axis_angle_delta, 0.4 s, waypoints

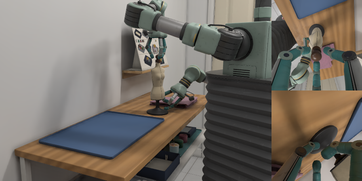R 465 93 863, 23 61 -76, 26 72 65, 10, tips 0 0 146, 16 10 108, -17 10 108. L 482 143 1140, 0 0 -100, 81 58 0, 38, tips 0 27 147, 23 -13 147, -23 -14 146. Base. Camera -539 1095 1228, 77 -61 -19, -62 -78 -1

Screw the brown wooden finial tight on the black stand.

right position: 0.0 -0.1 -0.4; rotation: -0.73 0.66 -0.17 0.5; gripper: 1.6; thumb: 0.0 -1.0 0.5; index: -0.1 -0.1 0.0; middle: 0.0 0.0 0.0
left position: 0.1 -0.1 0.0; rotation: 0.00 0.00 1.00 60.4; index: 0.0 0.0 0.0; middle: 0.0 0.0 0.0
base: 0.0 0.0 0.0
